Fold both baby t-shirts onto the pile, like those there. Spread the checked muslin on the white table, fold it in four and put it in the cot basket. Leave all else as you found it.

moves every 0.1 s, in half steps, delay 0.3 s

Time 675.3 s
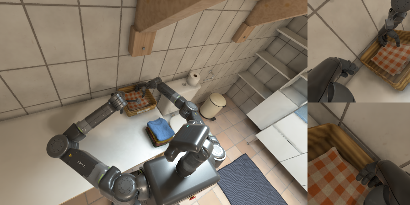C550 R527733460497600491429504571060t515510624i521584626m504584626r487585622l472586609e604681394 L495691395506599511513510401096t515512623i521394624m504394625r487393622l472395602e442676314

R507450494501496503500e515474506
R512446492503492503500t500497500r500502500l501502500
R520448489505488504500t500497500i500502500m500503500r500502500l501502499
R526450485504488506500i500503500r500503500
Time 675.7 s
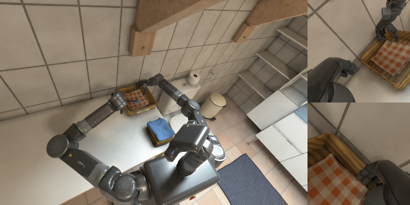C550 R527723459496600492429503571061t515509624i521585626m504585626r487586622l472588609e606677395 L495691395506599511513510401096t515512623i521394624m504394625r487393622l472395602e442676314

R536452482504488506500t500497500i500504500m500504500r500504500l500503499
R540452482504488506500t500497500
R545456482505488504500t500496500i499503500m500503500r500503500l499506498
R547458481505488504500i499503500m500503500r500503500
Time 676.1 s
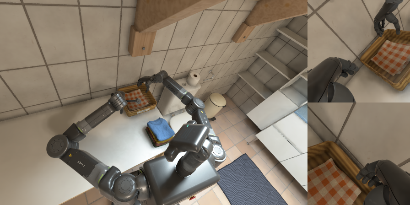C550 R530714458494600494425499566066t515506624i522587626m504588626r487588622l473588609e613674396 L495691395506599511513510401096t515512623i521394624m504394625r487393622l472395602e442676314

R545462480505490504500t500497500l500503499
R543464481503490503500t500497500i500503500m500503500r500503500l500502499
R540470482503492503500
R535476484501494503500
